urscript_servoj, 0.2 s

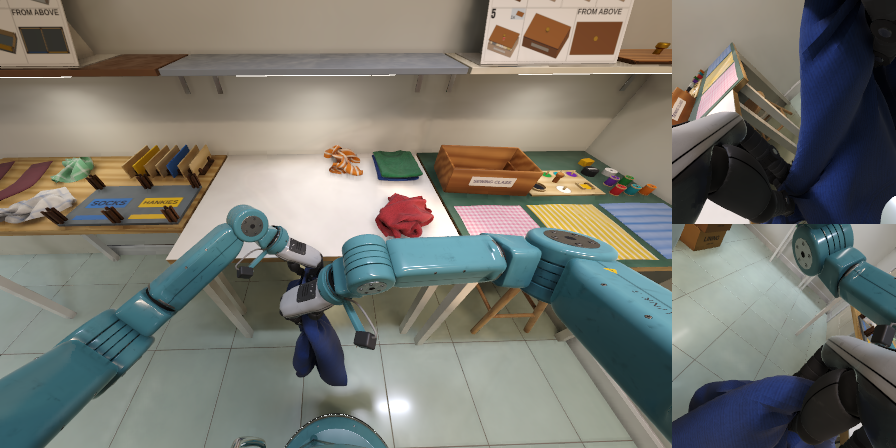R joints 74 22 -88 119 59 -58 13, 334 56 874, -1 -1 -100, 9 100 -1, 0, tips -4 48 118, 19 33 118, 9 50 126. L joints 46 24 -44 94 68 -78 -44, 468 66 823, 0 0 -100, -4 100 0, 0, tips 2 -36 123, 20 -45 124, 5 -53 126. Torso joints 283. Base. Head -1 46. Camera 163 -1 1338, 69 -1 -72, -2 -100 0
servoj([1.2933, 0.3884, -1.5406, 2.0763, 1.0327, -1.0146, 0.2212]) # right
rq_move(255) # right
set_thumb([-0.004, 0.048, 0.118]) # right
set_index([0.019, 0.033, 0.118]) # right
set_middle([0.009, 0.050, 0.126]) # right
servoj([0.7979, 0.4130, -0.7655, 1.6344, 1.1813, -1.3644, -0.7724]) # left
rq_move(255) # left
set_thumb([0.002, -0.036, 0.123]) # left
set_index([0.020, -0.045, 0.124]) # left
set_middle([0.005, -0.053, 0.126]) # left
set_torso([0.283])
set_base([0.000, 0.000, 0.0000])
set_head([-0.0172, 0.8005])

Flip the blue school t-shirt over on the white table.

servoj([1.2929, 0.3877, -1.5415, 2.1109, 1.0174, -1.0238, 0.2434]) # right
set_thumb([0.017, 0.067, 0.111]) # right
set_index([0.018, 0.029, 0.115]) # right
set_middle([0.005, 0.038, 0.119]) # right
servoj([0.7888, 0.4215, -0.7665, 1.6721, 1.1853, -1.3738, -0.7533]) # left
set_thumb([0.018, -0.069, 0.109]) # left
set_index([0.019, -0.028, 0.114]) # left
set_middle([0.005, -0.041, 0.119]) # left
set_base([0.000, 0.000, 0.0001])
